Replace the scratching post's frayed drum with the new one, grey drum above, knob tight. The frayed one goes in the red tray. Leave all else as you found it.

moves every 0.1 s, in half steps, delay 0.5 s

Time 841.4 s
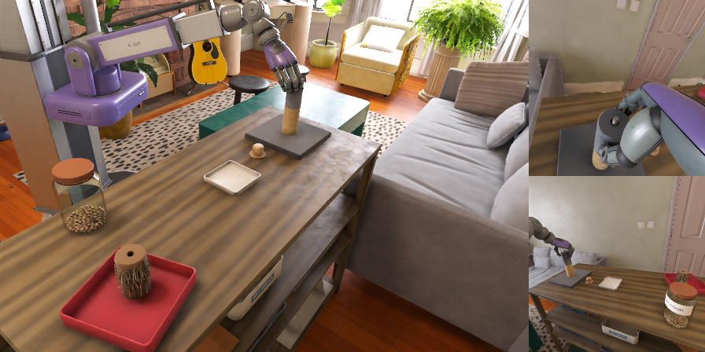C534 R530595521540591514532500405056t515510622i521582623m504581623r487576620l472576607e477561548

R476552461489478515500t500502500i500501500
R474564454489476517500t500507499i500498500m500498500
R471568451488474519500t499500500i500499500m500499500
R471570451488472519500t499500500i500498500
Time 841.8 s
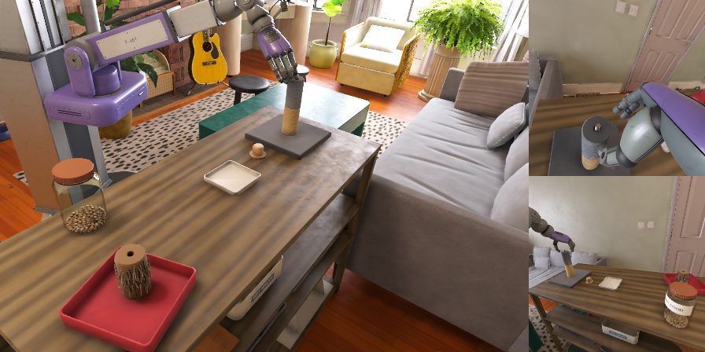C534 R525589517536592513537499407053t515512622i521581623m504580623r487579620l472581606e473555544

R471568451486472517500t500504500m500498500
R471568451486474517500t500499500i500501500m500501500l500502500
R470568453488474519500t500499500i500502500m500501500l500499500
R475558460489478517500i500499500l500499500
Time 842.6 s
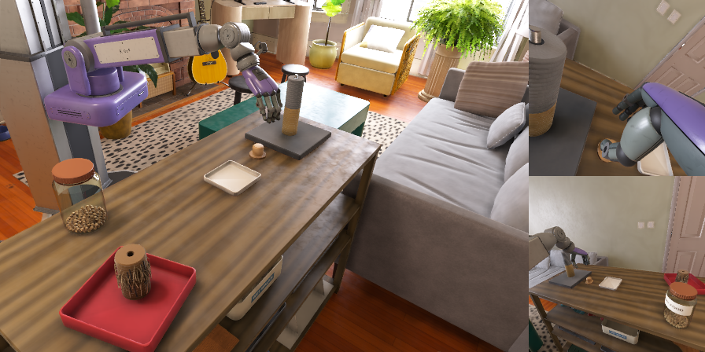C534 R511616496508600505570498428047t515517622i521580623m504578623r487579620l472582606e465573524

R500506500
hold
hold
R504518501
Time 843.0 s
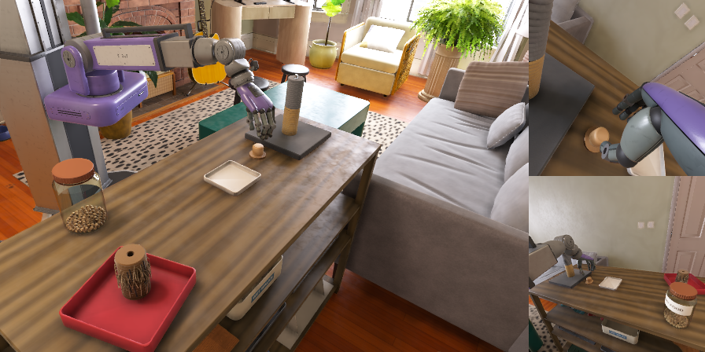C534 R507623490500600500577500437047t515517622i521579623m504579623r487579620l472581606e464579520

R503534500t500501500i500501500m500498500r500498500l500489501
R503552497t500505500i500498500m500495500r500495500l500486501
R503560497m500495500r500495500l501488501
R503550500t500504500m500495500r500494500l501493500
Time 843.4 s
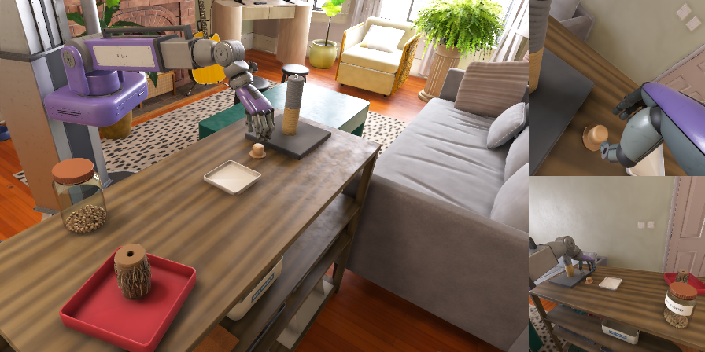C534 R506623490500600500577500436047t515517622i521579623m504579623r487579620l472581606e463579519

R501534501t500504500i500496500m500495500r500494500l500494500
R501518501t500504500i500493500m500495500r500494500l500496500
Rt500504500i500492500m500495500r500494500l500496500
Rt500505500i500492500m500495500r500494500l500497500
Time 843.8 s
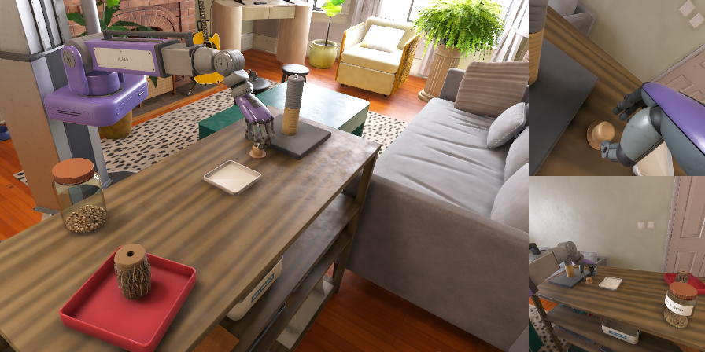C534 R507633489500600500577500436041t515520622i521578623m504575623r487575620l472568608e463587519

Rt500505500i500492500m500495500r500494500l500496500
Rt500500499i500498500m500495500r500494500
R503504503t501505498i500494499m500499499l500502500
Rt501512497i500493499m500499499
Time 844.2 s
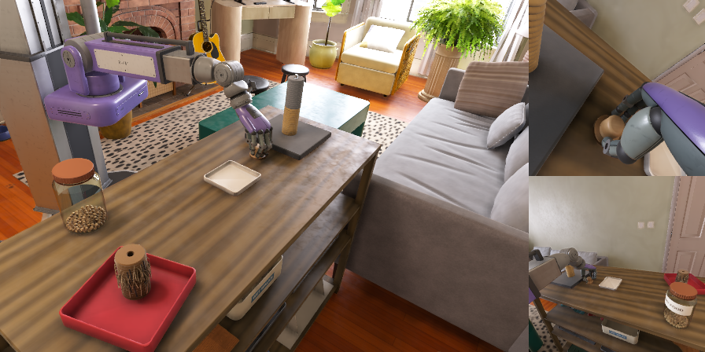C534 R507637489500600500577500436030t515524622i521571623m504569623r487568620l472562608e463590519

Rt502518495i500490498m501498498
Rt502519495i500489498m501497499
Rt502517495m500495498l500499500
R501500501i499487498m500495499
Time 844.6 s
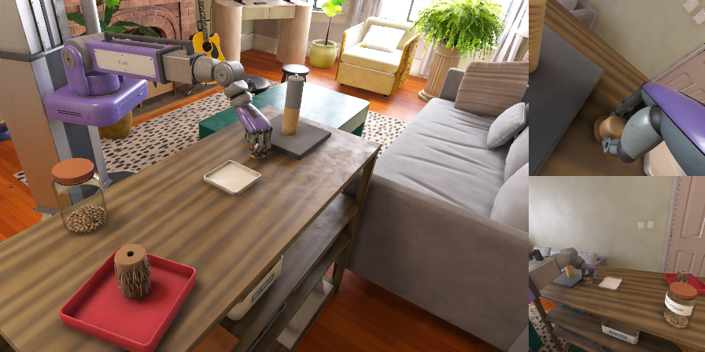C534 R507637489500600500577500436027t515523622i521567623m504565623r487560620l472559608e463590519

R501488501
R503472503501498501500
R507450507501492501500
R510434512500484500500
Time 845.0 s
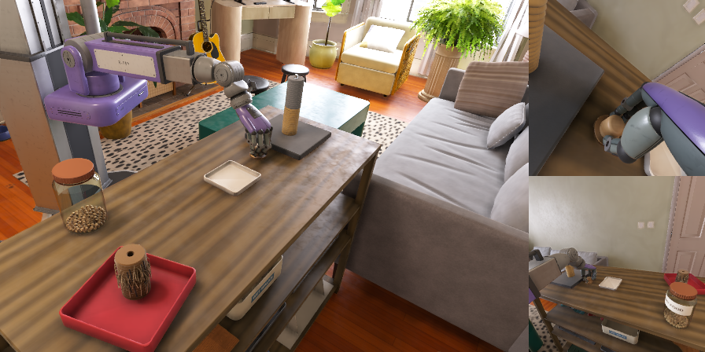C534 R507637489500600500577500436025t515526622i522568624m504566623r487560620l472561608e463590519

R515432519500474500500
R521438525500466500500
R524442527500462500500
R524442527500462500500
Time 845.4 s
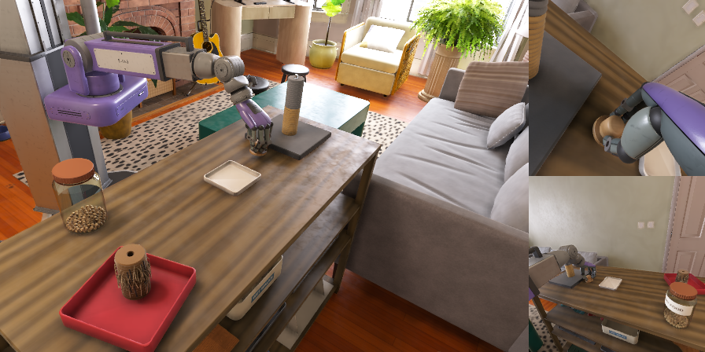C534 R507630490500600500579501438025t514526622i522567623m504565623r487560620l472561608e464585518

R524440527500462500500
R522442529500462500500
R522442529501462501500
R524442527501462501500t504517495
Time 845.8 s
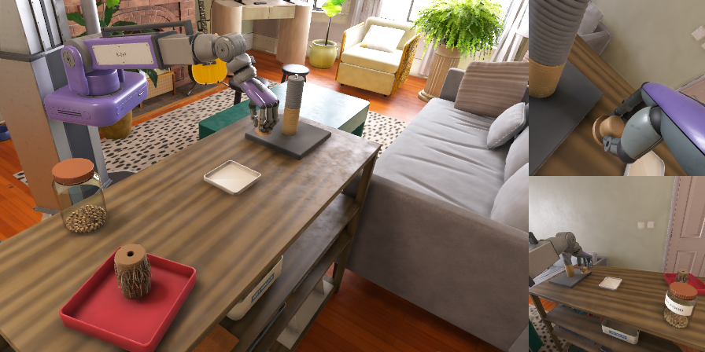C534 R510616494500600500591500458025t514526622i522567623m504565623r487560620l472561608e465572517

R524442527500462500500
R521442528501462499500
R522442529503462500500
R524444527501462501500
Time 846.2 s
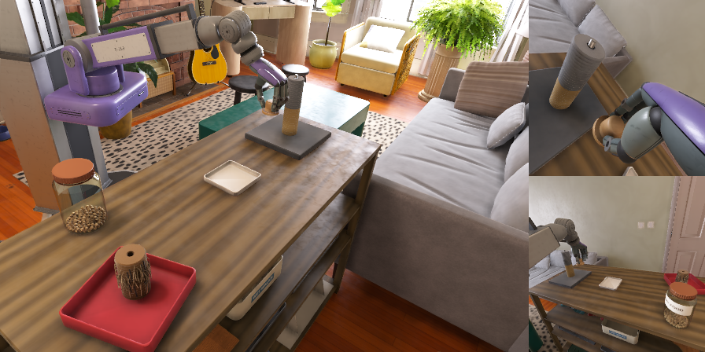C534 R515602500499600499599500486025t514526622i522567623m504565623r487560620l472561608e469560515

R527448530501462501500
R527452533500462500500
R530458536500462500500
R533466538501464501500
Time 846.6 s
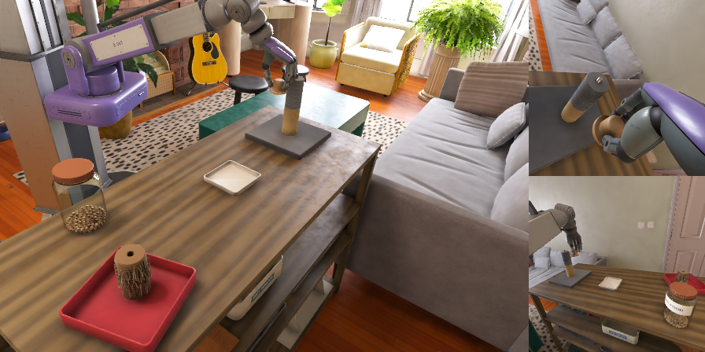C534 R519588506500600500599500515025t516525622i522567623m504565623r487560620l472561608e475549513

R534476543501466501500
R531490540500470500500
R525516532500478500500
R518538522501486501500
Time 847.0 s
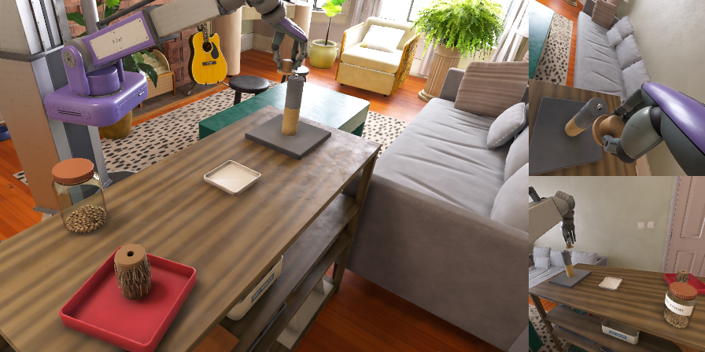C534 R525577513500600499590501543025t516525622i522567623m504565623r487560620l472561608e484538512

R510544510t501517495i499489498m500497499
R506536503
R501524501500500500500
R501510501
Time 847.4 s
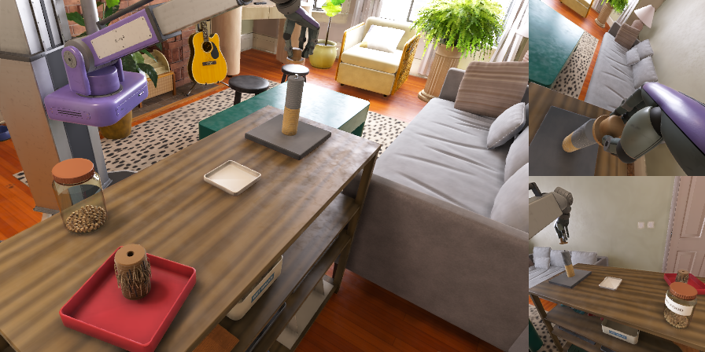C534 R531576522499600499578501563025t516525622i522567623m504565623r487560620l472561608e493535514

hold
hold
hold
hold
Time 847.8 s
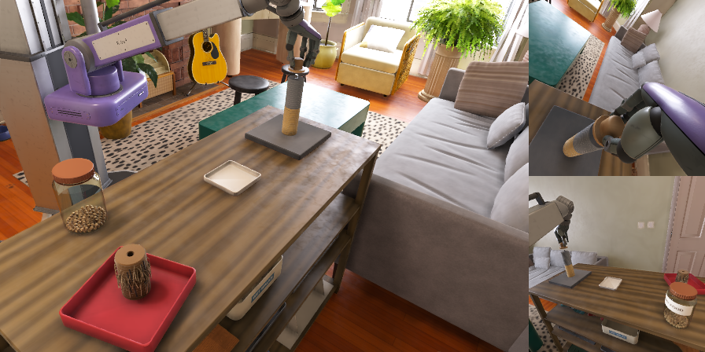C534 R532582522499600500576501564025t515526622i521567623m504565623r487560620l472561608e495542514

R504506501501500499500
R506510500
R506514500
R504514501
R503514503
R501514501
R501512501
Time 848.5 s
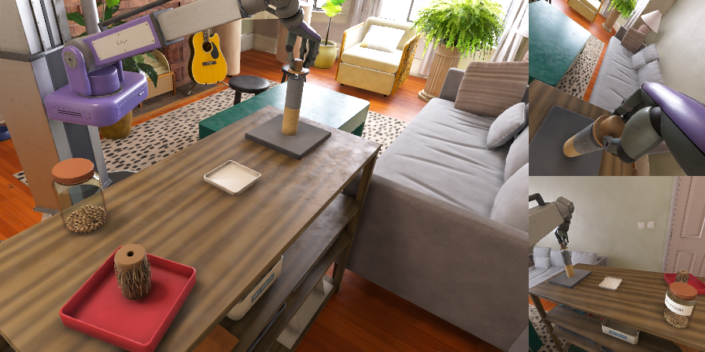C534 R532582522500600500576500564025t515526622i521567623m504565623r487560620l472561608e494543514

R504510501
hold
hold
hold
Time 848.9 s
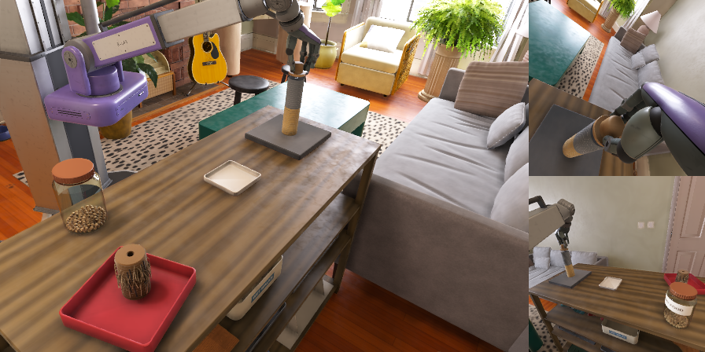C534 R532584522500600500576500564025t515525622i521567623m504565623r487560620l472561608e494545514

R501504501500540500500
R503504500500578500500
R501504501500598500500
R503504500500604500500t504517495
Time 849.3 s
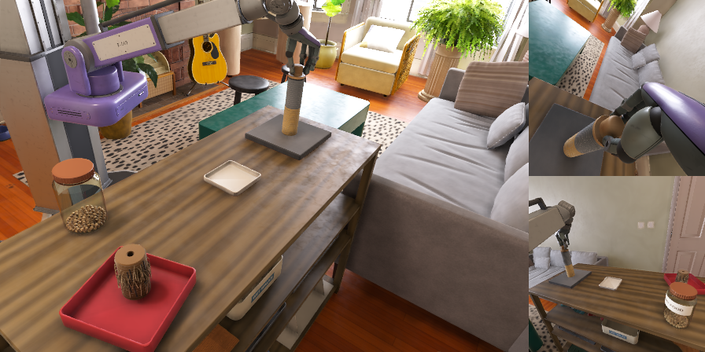C534 R532585522500600500576500564025t515525622i521567623m504565623r487560620l472561608e495545514

R500504500499608499500
R500504500497608500500
R501504501499608501500
R501504501499610501500
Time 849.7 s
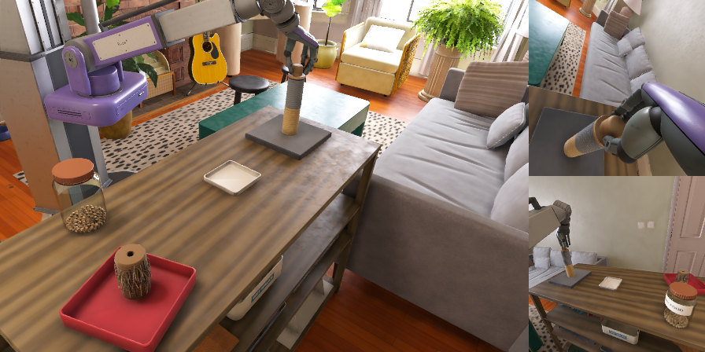C534 R532585522500600500595500532025t514525622i521567623m504565623r487560620l472561608e487546524

R501504501499608501500
R501504501499608501500
R501504501499608501500
R501504501499606501500
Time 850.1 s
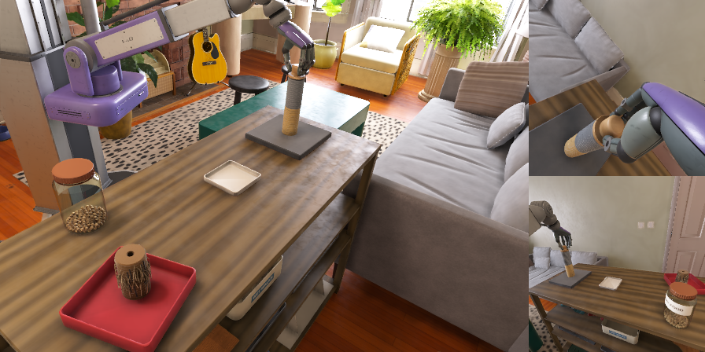C534 R532585521500600501589500454025t515526622i521567623m504565623r487560620l472561608e487546542

R501504501497594503500
R501504501499574504500
R501504501500542503500
hold
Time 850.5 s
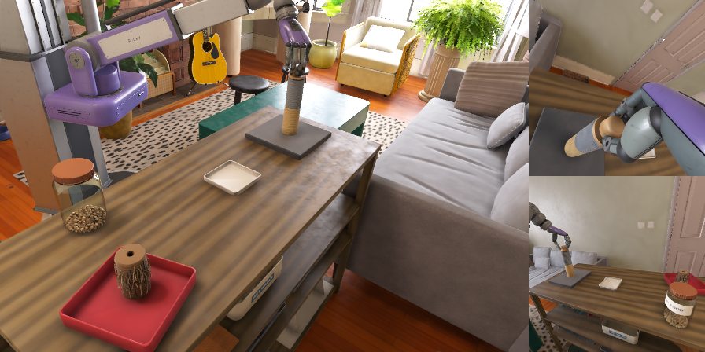C534 R531586521501600501518500402025t515525622i521567623m504564623r487560620l472561608e502546554

hold
R501502501501498501500t502513497i499492499
R501500501501496501500t501505499i500497500m500499500
R504502501t500499500i500501500m500501500
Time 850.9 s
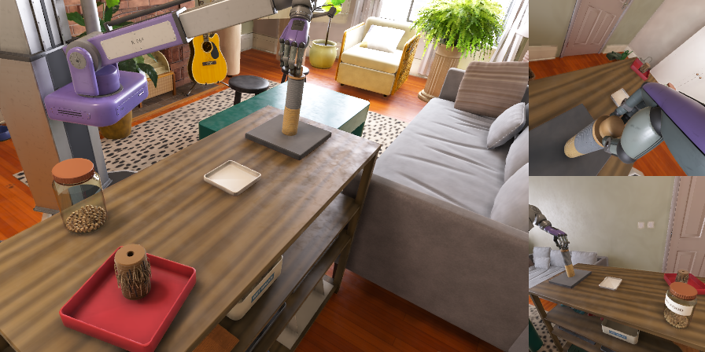C534 R531586522501600500467500406025t515525622i521566623m504564623r487560620l472561608e516546555

R506502503499492501500r500501500l500501500
R507502504499460501500i500501500m500501500r500502500l500502500
R504504504500426500500t500499500i500501500m500501500r500502500l500502500
R503504503500406500500t500497500i500503500m500503500r500504500l500504500
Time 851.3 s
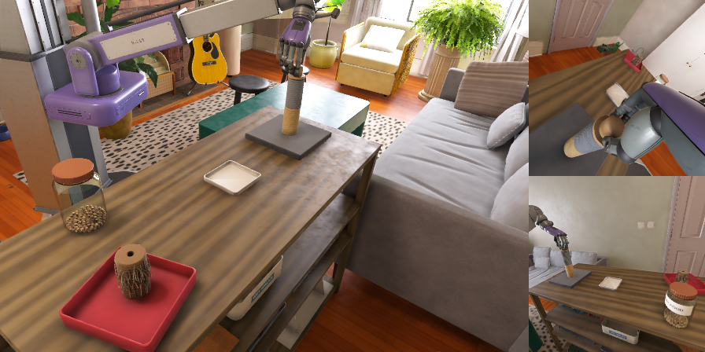C534 R531585522500600500465500406026t515525622i521567623m504564623r487560620l472561608e516545555

R503504503500398500500t500495499i500509499m500508499r500508500l500509500
R502502504501396499500i500507499m500508499r500510500l500510500
R500502503501394499500t500499500i500503499m500505500r500510500l501508500
R501502501500392497500t500501500l501505500
